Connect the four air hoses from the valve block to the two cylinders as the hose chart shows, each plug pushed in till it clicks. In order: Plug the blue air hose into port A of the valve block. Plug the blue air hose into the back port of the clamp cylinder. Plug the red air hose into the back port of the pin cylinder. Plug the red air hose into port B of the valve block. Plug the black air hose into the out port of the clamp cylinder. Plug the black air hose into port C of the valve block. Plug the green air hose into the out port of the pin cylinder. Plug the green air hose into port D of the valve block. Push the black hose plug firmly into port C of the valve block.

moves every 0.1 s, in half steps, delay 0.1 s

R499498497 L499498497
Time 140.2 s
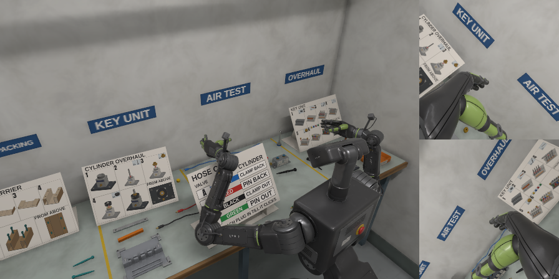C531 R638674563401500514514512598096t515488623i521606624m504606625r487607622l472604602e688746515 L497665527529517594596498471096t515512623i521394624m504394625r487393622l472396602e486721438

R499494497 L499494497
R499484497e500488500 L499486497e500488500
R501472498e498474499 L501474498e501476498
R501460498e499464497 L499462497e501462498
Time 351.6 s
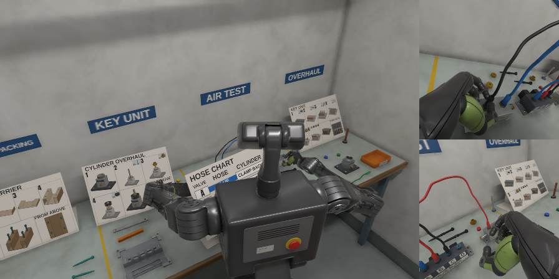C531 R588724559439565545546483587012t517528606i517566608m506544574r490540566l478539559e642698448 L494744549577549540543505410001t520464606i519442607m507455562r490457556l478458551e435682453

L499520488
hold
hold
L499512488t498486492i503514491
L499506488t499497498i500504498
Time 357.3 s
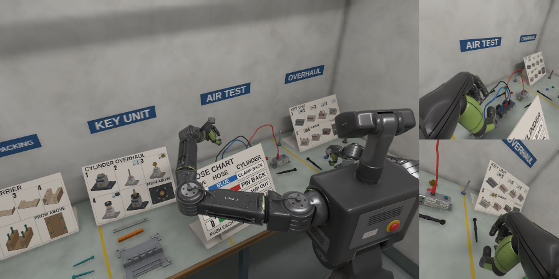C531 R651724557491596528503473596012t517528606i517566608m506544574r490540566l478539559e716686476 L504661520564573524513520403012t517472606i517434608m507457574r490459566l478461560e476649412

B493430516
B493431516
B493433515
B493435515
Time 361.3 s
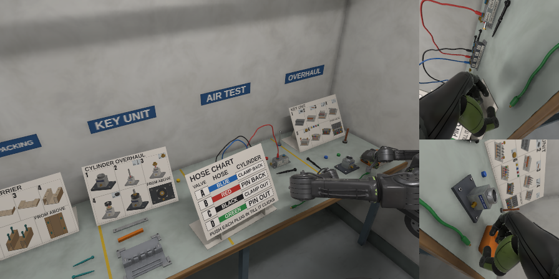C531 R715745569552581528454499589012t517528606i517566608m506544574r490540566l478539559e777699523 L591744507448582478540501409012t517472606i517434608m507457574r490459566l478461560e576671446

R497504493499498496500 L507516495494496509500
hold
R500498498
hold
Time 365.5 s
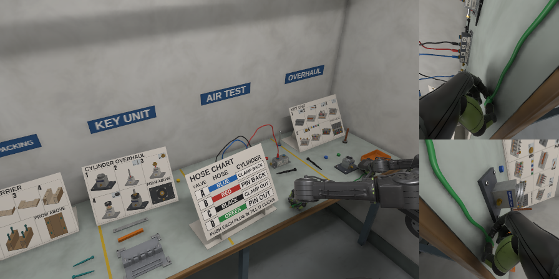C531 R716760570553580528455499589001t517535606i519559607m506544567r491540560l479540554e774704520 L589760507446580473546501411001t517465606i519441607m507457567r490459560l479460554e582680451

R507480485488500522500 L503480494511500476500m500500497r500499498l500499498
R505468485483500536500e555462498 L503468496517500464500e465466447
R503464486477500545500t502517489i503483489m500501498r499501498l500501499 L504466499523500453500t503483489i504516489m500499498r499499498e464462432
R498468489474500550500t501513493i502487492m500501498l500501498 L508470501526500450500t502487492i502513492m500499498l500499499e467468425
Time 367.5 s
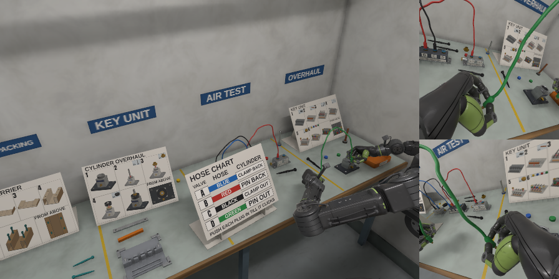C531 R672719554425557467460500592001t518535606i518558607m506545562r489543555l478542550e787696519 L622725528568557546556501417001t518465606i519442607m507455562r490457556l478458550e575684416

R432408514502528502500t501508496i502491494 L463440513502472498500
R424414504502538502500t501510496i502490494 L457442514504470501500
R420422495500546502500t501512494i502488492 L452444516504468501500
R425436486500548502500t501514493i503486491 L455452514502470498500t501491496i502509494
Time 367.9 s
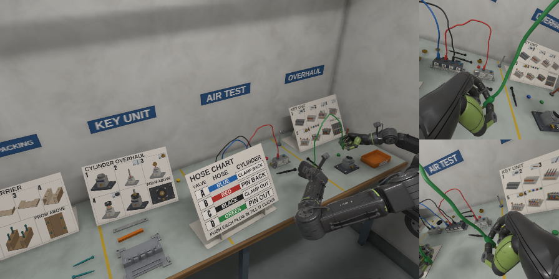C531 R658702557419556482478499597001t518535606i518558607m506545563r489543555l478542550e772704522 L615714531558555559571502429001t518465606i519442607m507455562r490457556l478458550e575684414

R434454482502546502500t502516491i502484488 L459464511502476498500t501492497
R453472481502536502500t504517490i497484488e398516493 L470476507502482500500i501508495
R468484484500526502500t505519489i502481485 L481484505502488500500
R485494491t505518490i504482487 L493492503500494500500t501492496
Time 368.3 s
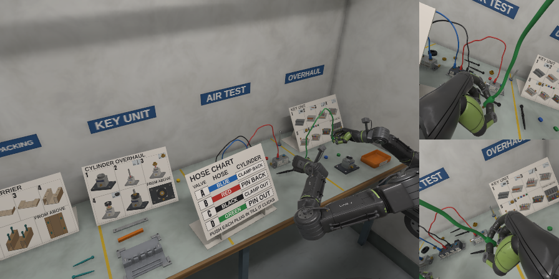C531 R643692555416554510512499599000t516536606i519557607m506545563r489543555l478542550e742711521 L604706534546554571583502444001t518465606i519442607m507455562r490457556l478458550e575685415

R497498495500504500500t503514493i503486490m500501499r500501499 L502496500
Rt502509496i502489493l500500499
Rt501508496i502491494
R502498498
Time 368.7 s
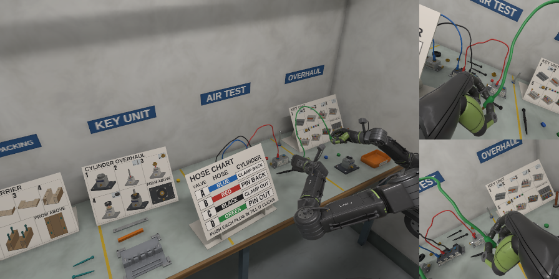C531 R642691555417554513516500599001t518536606i518557607m506546562r489544555l478542550e740711521 L604705534545554571584502446001t518465606i518442607m507455562r490457556l478458550e575685416

Rm500500501r500500501l500500501
hold
R504498499 L504498499
hold
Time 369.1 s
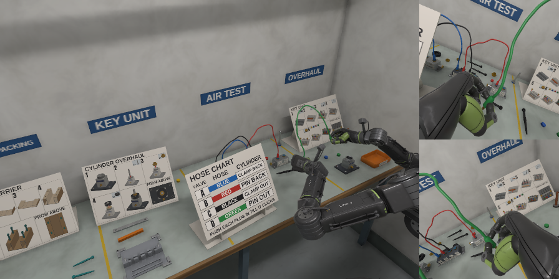C531 R642691555417554513515500599001t518535606i519557607m506546562r490544556l477542551e740711521 L604705534545554571584502446001t518465606i518442607m507455562r490457556l478458550e575685416

hold
hold
hold
hold
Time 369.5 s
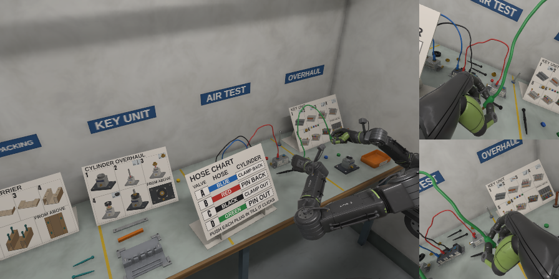C531 R642691554417554513515500599001t518535606i519557607m506546563r490544556l477542551e740711521 L604706534545554571584502446001t518465606i518442607m507455562r490457556l478458550e575685416

hold
hold
B502498501
B509492505
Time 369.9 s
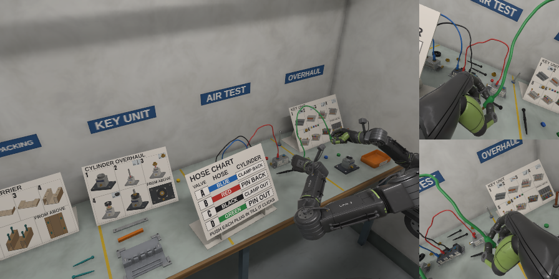C531 R642691555417554513515500599001t518535606i519557607m506546563r490544556l477542551e740711521 L604706534545554571584502446001t518465606i518442607m507455562r490457556l478458550e575685416

R504498503 B518484510
B527475515
B535468518
R505502507t500508497l501500500 B542463522
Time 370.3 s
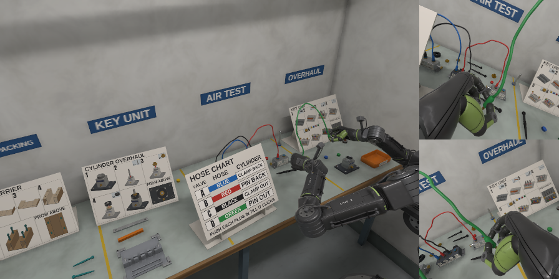C531 R641691563416554511512499599001t518535606i519557607m506546563r490544556l477542551e741711537 L603705541543553573586502449001t518465606i518442607m507455562r490457556l478458550e580686425

B546460524
Lt500492496 B548458525
B548458525
B546460525
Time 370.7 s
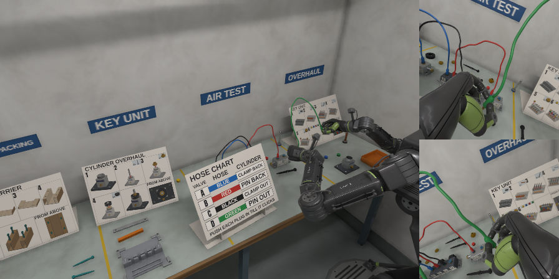C531 R638691585416554504505500600001t518535606i519557607m506546563r490544556l478542551e738711565 L602706561537554576589502455001t518465606i518442607m507455562r490457556l478458550e587685442

B542463522
B535468519
B528475515
B519483510
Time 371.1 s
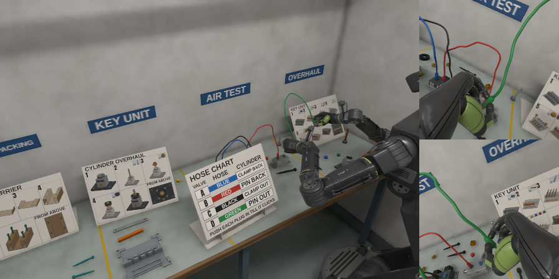C531 R634692604416554499499500600001t518535606i519557607m506546563r490544556l478542551e736711588 L599706577532554578592502461001t518465606i518442607m507455562r490457556l478458550e591685455

B509492505
hold
hold
Lt499492496i502509494
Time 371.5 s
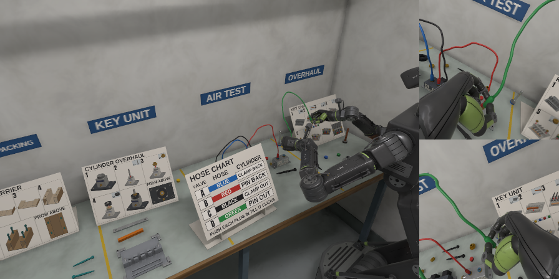C531 R633691607416554498497500600001t518535606i519557607m506546563r490544556l478542551e735711591 L599706580531554578592502462001t518465606i518442607m507455562r490457556l478458550e592685457

hold
hold
hold
hold
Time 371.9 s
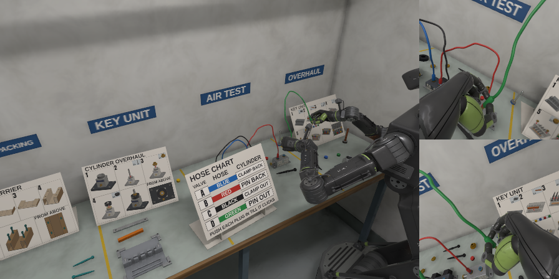C531 R632691607416554498497500600001t518535606i519557607m506546563r490544556l478542551e735711591 L598706580531554578592502462001t517465606i519442607m507455562r490457556l478458550e592685458

hold
hold
hold
hold
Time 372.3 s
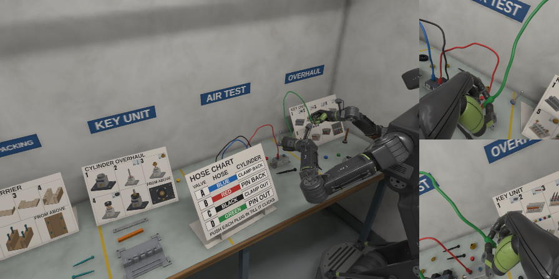C531 R632691606416554498497499600001t518535606i519557607m506546563r490544556l478542551e735711591 L598705579531554578592502462001t517465606i519442607m507455562r490457556l478458550e592685457

hold
hold
hold
R495516502502502501500i502490493 L491504495501492503500
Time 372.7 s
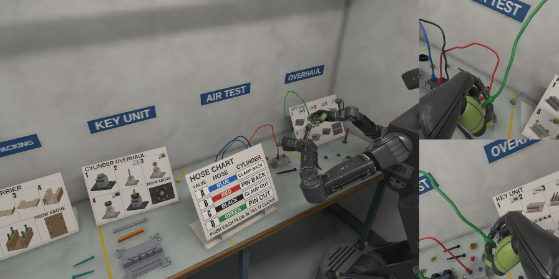C531 R632691606416554498497500600001t518535606i519557607m506546563r490544556l478542551e735711591 L598706579531554578592502462001t517465606i519442607m507455562r490457556l478458550e592685457

R483538506502506501500 L480514490501484503500
R469560509501510503500 L468526488501476503500
R459574512503512503500e485522466 L459534484502470505500
R452586514503514503500t500509496i503489492e478520464 L455540483502464507500
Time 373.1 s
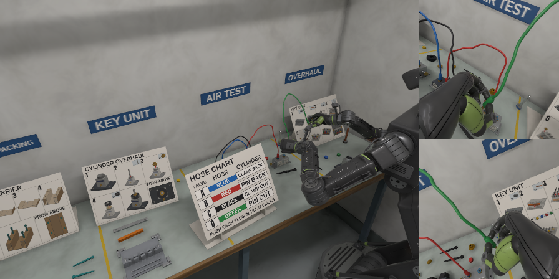C531 R627701608415553503502499600002t518535606i518557607m506546563r490544556l478542551e733715585 L592710577520553582597503474001t517465606i519442607m507455562r490457556l478458550e595690456

R447590514503514503500t500511495i503487491e468518462 L456546481502460505500t501491496i502510493
R444592513505516504500t500514493i502485489m500499500e458514458 L456548481504460506500t501489495i503512492
R444590513506514502500t502516492i499485489e451508460 L459550484503460508500t501486493i503514490
R447582510504512501500t503517491i502482487e450502464 L465546486502464507500t502484492i504516489
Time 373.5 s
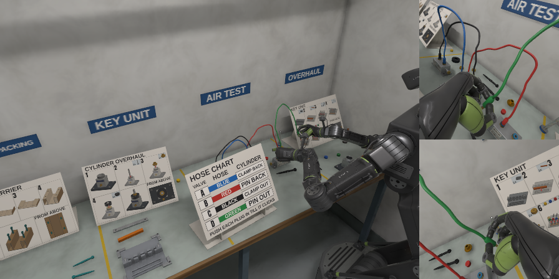C531 R617718611415552512511496599001t516535606i520557607m506546563r490544556l478542551e728718579 L582719574497552585600507499001t517465606i518443607m507455562r490457556l478458550e599697457

R455568511503510503500t504519489i504480484e449496470 L472540489500470504500t502482490i504517487
R467550509503508503500e459492480 L479528492501476503500t501486493i503514490
R479532505502506501500e471488493 L490518494501484503500t500491496i502510493m500500499r500499499
R490514503e482490502 L497510497501492503500t500493497i502509494
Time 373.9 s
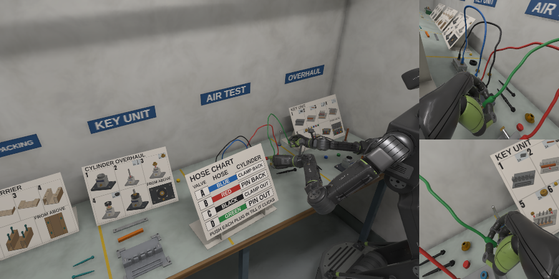C531 R606735614416550520519493598000t516536605i519557607m506545563r490544556l478542551e717717573 L574728571475551582597510523001t517464606i519443607m507455562r490457556l478458550e605706462

R499502502t503518491i504482486 Lm499500500
Rt502513494i503485489m500501499r500500499 Lm500500501
R504498500t502508497i503489492l500500499
Rt502507498i502490493
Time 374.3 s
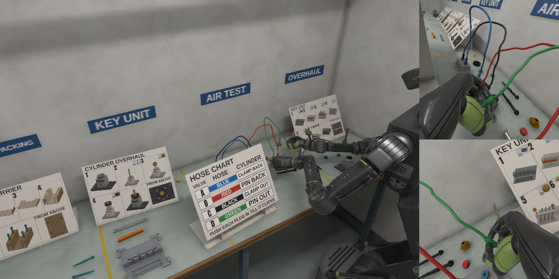C531 R605736614416550520520493598000t516536605i519557607m506545562r490544556l478542551e716716573 L574729571473550582596511525001t517465606i519442607m506455562r490456555l478458550e605706462

hold
Rl501500501 L502496501
R504496501
L502496501
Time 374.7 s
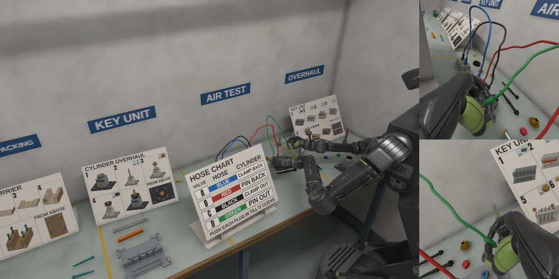C531 R605736614416550520520493598002t517535606i520557607m506546562r490544555l478542550e716717573 L574729571473550582596511525001t517465606i519442607m507455562r490456555l478458550e605706463

hold
hold
hold
hold
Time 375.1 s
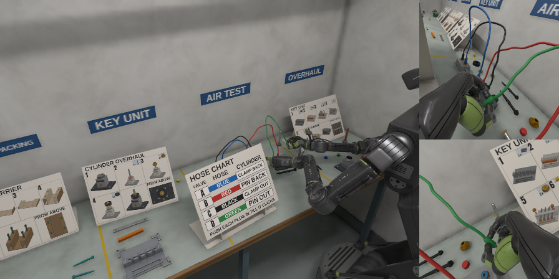C531 R605736614416550520520493598002t517535606i520557607m506546562r490544555l478542551e716716573 L573729571473550582596511525001t517465606i520442607m507455562r490456555l478458550e605706463

hold
hold
R490502481497500503500e487492499
R478508464492500503500e475486499
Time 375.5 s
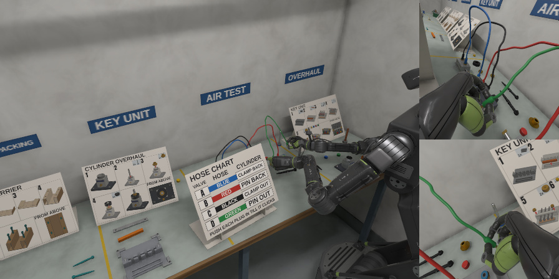C531 R605736614416550520520493598002t517535607i520557607m506546562r490544555l478542551e716716573 L573729571473550582596511525001t517465606i520442607m507455562r490456555l478458550e605706463

R470510454490502503500e468482500
R472510455491502501500e465478502
R479512466493500502500e470480501
R485514483496500500500e477484500 Lt502493497r500500501l500500501
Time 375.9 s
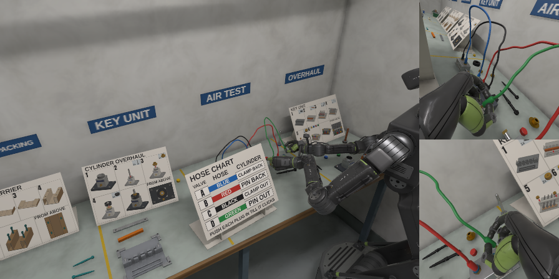C531 R599739606415550519521499598002t518535607i520557607m506546562r490544555l478542551e710713573 L573729571473550582596511525001t517465606i520442607m507455562r490456555l478458550e605706463

R493514497e484488502
R496508500e489490506
R499504502e493490508
R499504502e493490506
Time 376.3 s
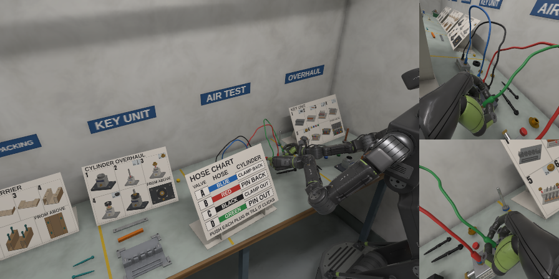C531 R596742604415550518521501598002t518535607i520557607m506546562r490544555l478542551e707710574 L573729571473550582596511525001t518465606i520443607m507455562r490456556l478458551e605706463

R499504502e493490506
R499504502e493490506
R502504501e493490506
R504504500e497492507
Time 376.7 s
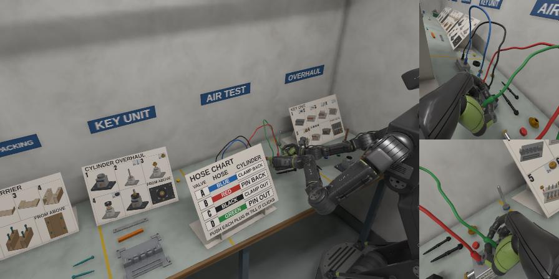C531 R596743605415550518521501598002t518535607i520557607m506546562r490544555l478542551e706709575 L573729571473550582596511525001t518465606i520443607m507455562r490456556l478458551e605706463

R510506497498500499500t501510495m500499501e503494510
R515506495t501513494i501488492e507498509
R519508496t501515492i501486490e511500511
R520510497t502516491i502484488e511500511
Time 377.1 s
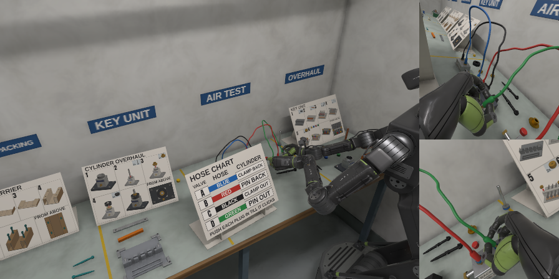C531 R597743604415550517521502598001t518535606i520558607m506545562r490544555l478542551e707707578 L573729571473550582596511525001t518465606i520443607m507455562r490456556l478458551e605706463

R516510498t502517490i503482486e505498508
R510512497t502520488i503480484e498494506
R508510497
hold
